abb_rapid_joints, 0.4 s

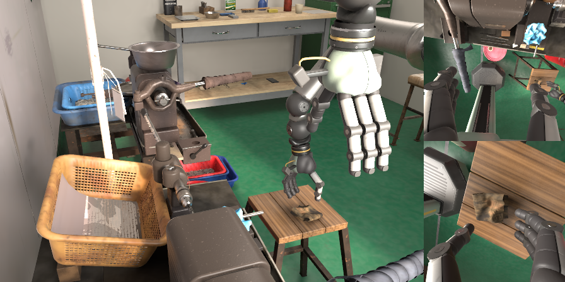R joints 46 98 -97 102 -44 7 153, 210 -552 623, -9 18 -98, 47 -86 -20, 74, tips 0 -47 145, 23 45 147, 0 45 147, -23 45 147. L joints 150 -6 -128 89 -43 60 -80, 481 -64 1081, 0 0 -100, 0 -100 0, 126, tips 0 76 145, 23 -74 147, 0 -74 147, -23 -74 147. Torso joints 624. Camera 832 394 1342, -27 -86 -43, -95 31 -2
T_ROB_R: MoveAbsJ [46.4,97.9,-96.9,101.7,-44.2,6.9,152.8], vmax, fine, tool0;
T_ROB_R: g_MoveTo 74.3;
T_ROB_R: Set_thumb [0.0,-46.6,144.8];
T_ROB_R: Set_index [23.0,45.2,146.8];
T_ROB_R: Set_middle [0.0,45.4,146.6];
T_ROB_R: Set_ring [-23.0,45.3,146.6];
T_ROB_L: MoveAbsJ [150.1,-5.8,-127.6,89.1,-43.3,60.3,-79.6], vmax, fine, tool0;
T_ROB_L: g_MoveTo 126.1;
T_ROB_L: Set_thumb [0.0,75.8,144.9];
T_ROB_L: Set_index [23.0,-74.1,146.5];
T_ROB_L: Set_middle [0.0,-74.1,146.5];
T_ROB_L: Set_ring [-23.0,-74.1,146.5];
Set_torso [624.4];

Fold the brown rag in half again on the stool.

T_ROB_R: MoveAbsJ [43.4,100.5,-101.8,112.4,-32.0,-7.6,154.6], vmax, fine, tool0;
T_ROB_R: g_MoveTo 74.9;
T_ROB_R: Set_thumb [0.0,-47.1,144.5];
T_ROB_R: Set_index [23.0,45.0,146.6];
T_ROB_R: Set_middle [0.0,45.1,146.3];
T_ROB_R: Set_ring [-23.0,45.6,146.6];
T_ROB_L: MoveAbsJ [150.1,-5.9,-127.6,89.1,-43.3,60.3,-79.6], vmax, fine, tool0;
